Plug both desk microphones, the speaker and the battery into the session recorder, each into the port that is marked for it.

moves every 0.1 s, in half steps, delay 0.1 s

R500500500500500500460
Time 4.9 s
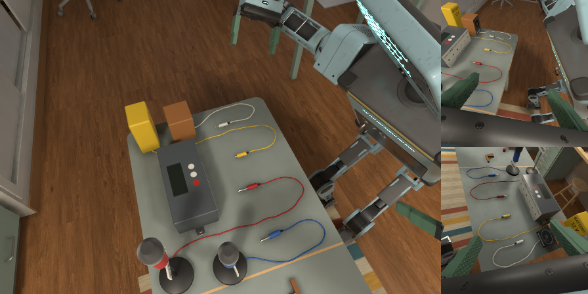C556 R520628414479566428409459488110e548652499 L591626302464555575592510537110e647660241

R499504496496498499460
R497508490492496501460
R496516481484492500460
R496524471476488501460
R493530461470484498466
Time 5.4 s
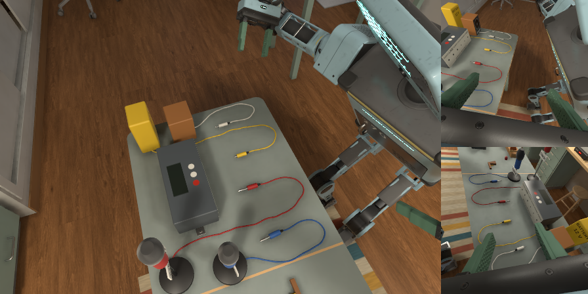C556 R520631410484558420410458488050e545662496 L591626302464555575592510537110e647660241

R494530453468482496500
R499528445471482490500
R504526438472482484500
R509520431479482479500
R514512423488484472500
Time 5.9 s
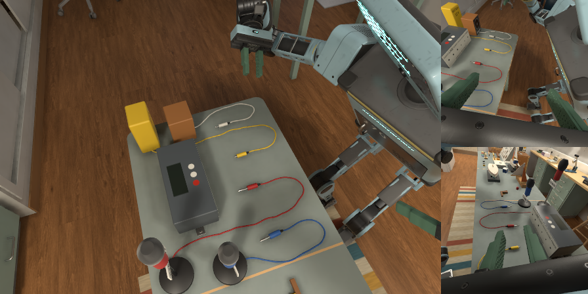C556 R520638395504536407408465482030e542678489 L591626302464555575592510537110e647660241

R518504426498490471500e476454495
R518498440508496473500e474444495
R517494450511500475500e466460479
R517492450517504476500e448484449
R519492446523508477500e435488425
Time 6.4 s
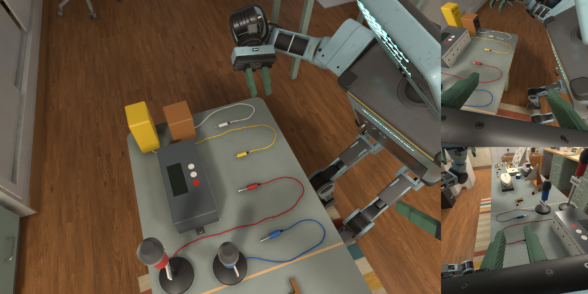C556 R525638379517540410403490478030e533668482 L591626302464555575592510537110e647660241

R519492446527512477500e441474428
R521494450529514480500e448468433
R520496458528516484500
R517500460528520484500
R515502464528522486500
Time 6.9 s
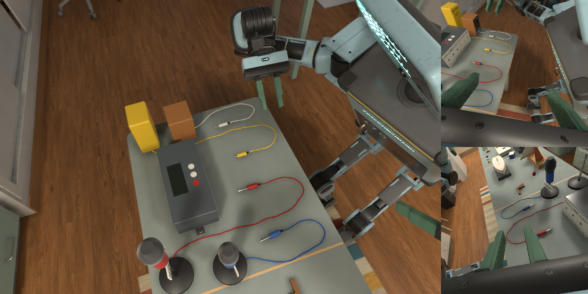C556 R531637366514560421401512492030e520660463 L591626302464555575592510537110e647660241

R515504466528522488500
R512508467526524489500
R512514467525526491500
R510518471525528493500e490454454
R508520473523528495500e494456457
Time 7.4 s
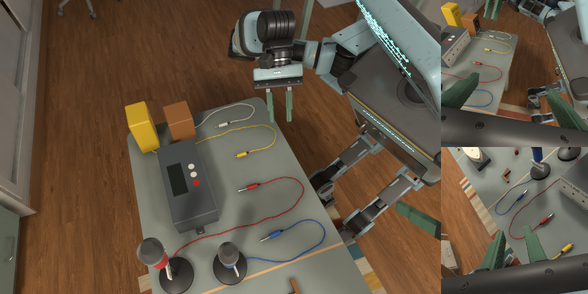C556 R534640357503577436404519519030e515648448 L591626302464555575592510537110e647661241

R507524475521530497500
R505528476520532499500
R503532478518532500500
R501536478516532500500
R501542480514534502500
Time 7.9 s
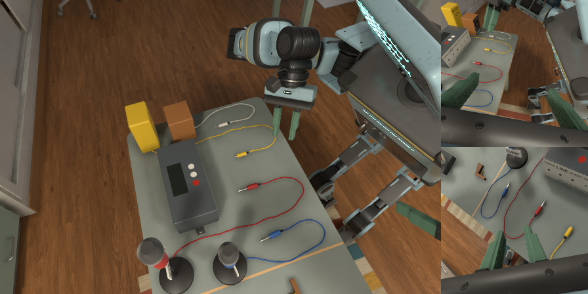C556 R535648351488587452414514549030e514641436 L591626302464555575592510537110e647660241

R498544482514536504500
R498548484511536506500
R496550483507536507500e502486470
R494554485505536509500e505476476
R493556489505536509500e507470479
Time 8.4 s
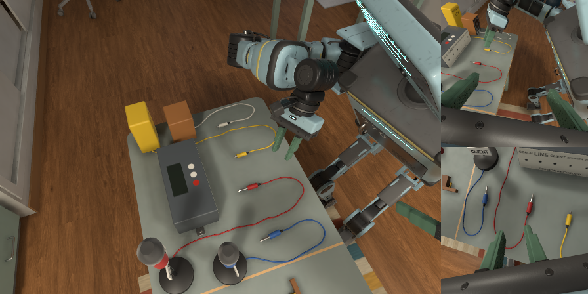C556 R534661346469589467435505576030e515637427 L591626302464555575592510537110e647660241

R493560489503536510500
R491562489500536512500e503498462
R491564491499534510500e504494468
R489558492496530512500e504496472
R493546495497524510500e504500472
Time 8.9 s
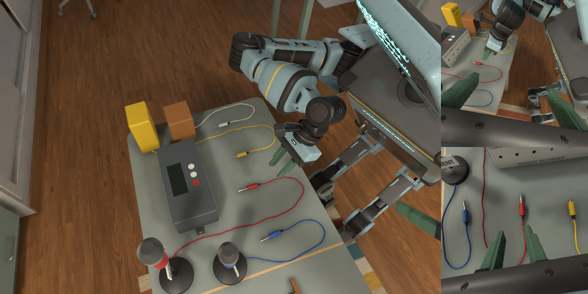C556 R532677343452585480462500592030e516635418 L591626302464555575592510537110e647661241

R495532495497518506500e503498480
R496518497497510504500e501500490
Re501502496
hold
hold
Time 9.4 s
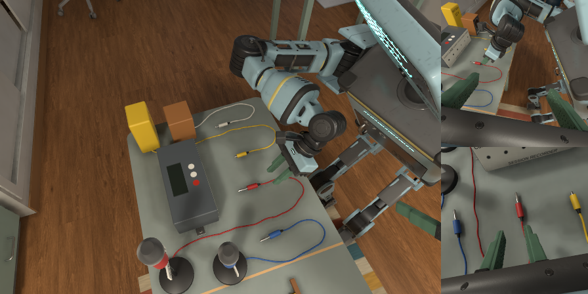C556 R531682343447583483470500595030e516635415 L591626302464555575592510537110e647660241

R488512502
R469524504
R453538506
R445546505
R456544500
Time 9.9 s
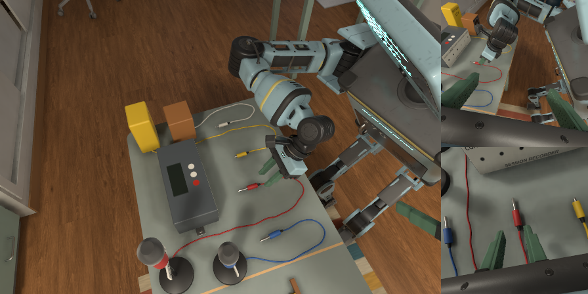C556 R522689343447583483470500595030e515640420 L591626302464555575592510537110e647660241

R472536496
R484530496
R490524497e500504498
R494514499
hold
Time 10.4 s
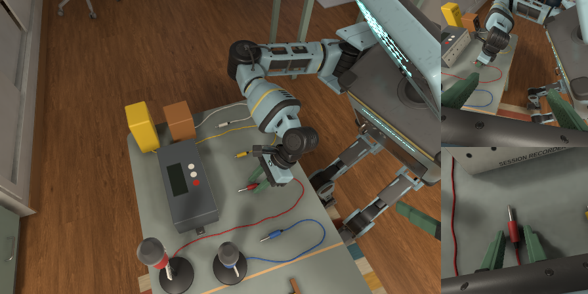C556 R518696342447583483470500595030e514643421 L591626302464555575592510537110e647660241

hold
hold
R500502500500500500470
hold
hold
hold
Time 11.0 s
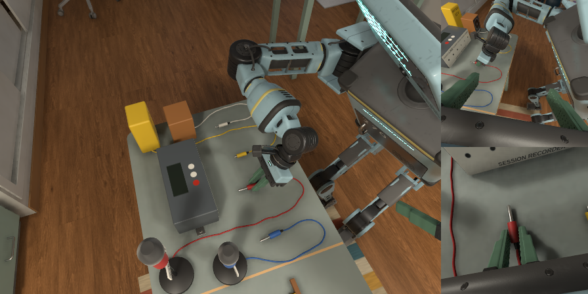C556 R517696343447583483470500595014e514644421 L591626302464555575592510537110e647660241

R498492498
R498478498
R490462487500498500500
R476452467
R463460447500498500500
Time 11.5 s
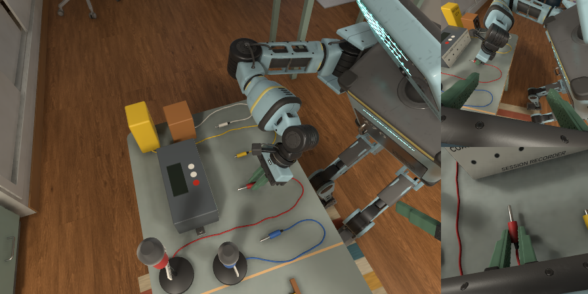C556 R516691340447583483469500595013e515640420 L591626302464555575592510537110e647660241

R454480435500498500500
R453496445500498502500
R462502467
R476502485
R491502495
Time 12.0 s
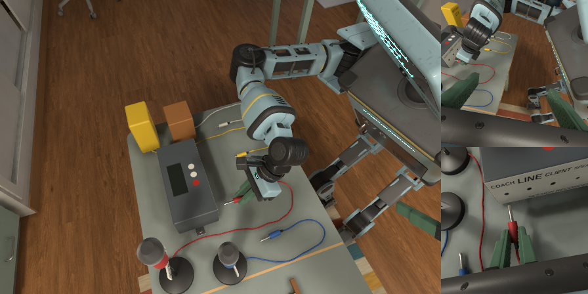C556 R505687328447583482468500595013e516641412 L591626302464555575592510537110e647660241

hold
hold
hold
R492502497500502500500
R484504496
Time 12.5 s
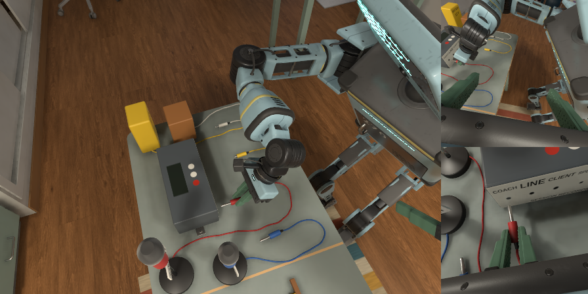C556 R505687327447583482468500595013e516641412 L591626302464555575592510537110e647660241

R482504496500502500500
R482500496
R481500493
R477500493
R475500493
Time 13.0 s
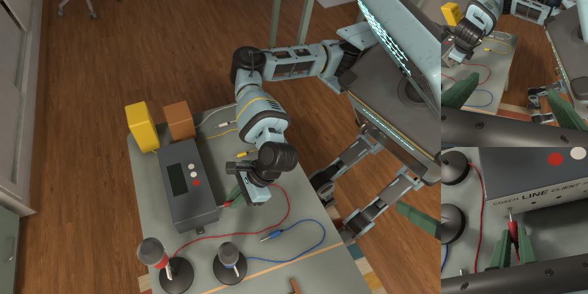C556 R499688325447583483469500595013e516642411 L591626302464555575592510537110e647660241

R473498492
R471498490
R471500490e501492496
R467500490e503494496
R471500492
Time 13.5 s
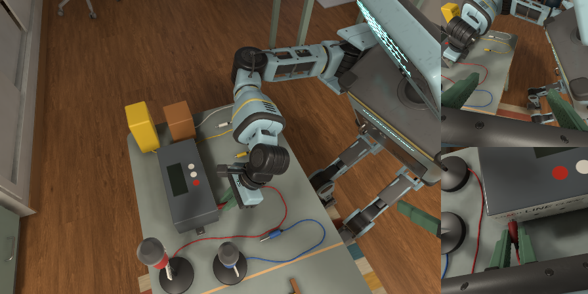C556 R495687324448584484469500595013e516641410 L591626302464555575592510537110e647661241

R475500493
hold
hold
hold
R486500496
R492500497
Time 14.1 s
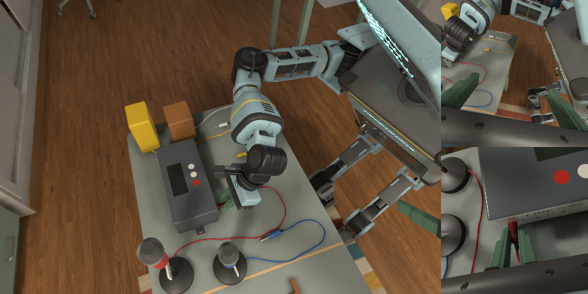C556 R494687324448584484469499595013e517641409 L591626302464555575592510537110e647661241

R498500498
R502500500
R504500501
hold
hold
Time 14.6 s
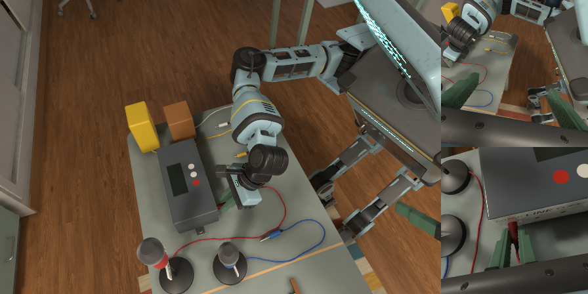C556 R494687324447583483469500595013e516641410 L591626302464555575592510537110e647661241

R504500501500500498517
hold
hold
hold
R502492500
R508478501
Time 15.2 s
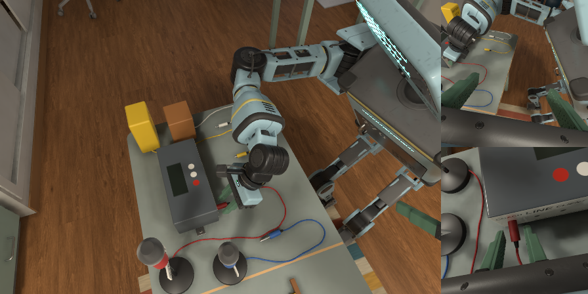C556 R495687324447583483469500595030e516641410 L591626302464555575592510537110e647661241

R527468497
R552464489500498502500
R574474478500494502500
R587494467500492502500
R594510460500492502500
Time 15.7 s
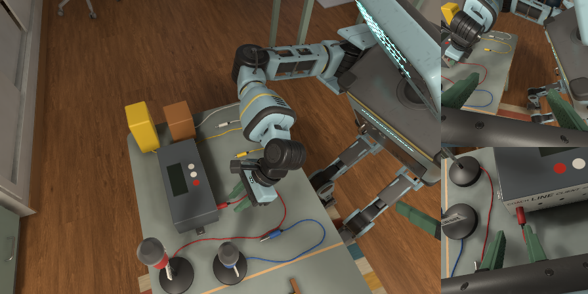C556 R508680321447583481466500594030e519637405 L591626302464555575592510537110e647661241

R596514458500494502500
R592514462500494502500e524496443
R587512465500492500500e525492447
R570510471500494500500
R549508478
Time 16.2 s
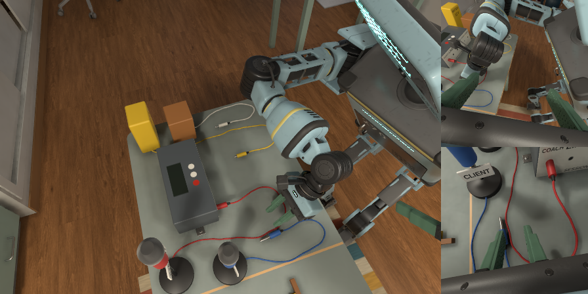C556 R530683312447582478461500592030e524636393 L591626302464555575592510537110e647660241

R526506489500498500500
R511500495
hold
R500500500
hold
